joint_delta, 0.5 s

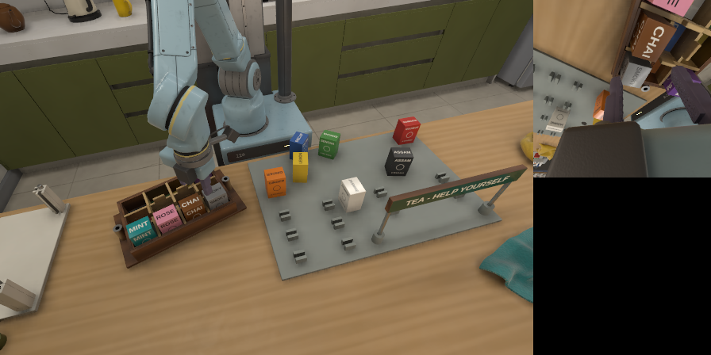R joints 32 23 17 108 -25 60 16, 495 -152 131, -1 0 -100, -68 -73 1, 54. Torso joints 429. Base. Camera 899 -95 555, -68 13 -72, 24 97 -6

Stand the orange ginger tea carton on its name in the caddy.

R435445579605501452409500
